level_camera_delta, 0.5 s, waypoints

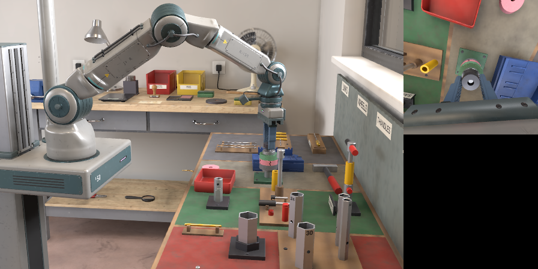R 212 403 1496, 0 100 0, -19 0 98, 35. Base. Camera 522, 0 24 97, 100 0 0

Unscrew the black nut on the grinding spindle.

R499501501500498500515 B500500500
